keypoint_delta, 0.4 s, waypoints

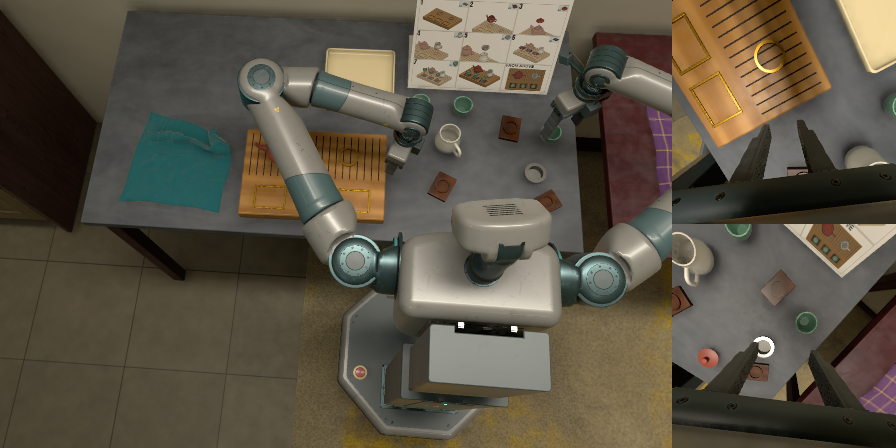R 540 1293 689, 0 100 0, 90 0 43, 80. L 124 1370 631, -10 99 5, 40 0 92, 42. Base. Camera 2264, -2 95 32, 100 2 0

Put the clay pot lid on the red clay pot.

R501500500 L653519438529501491506501503 B500500500
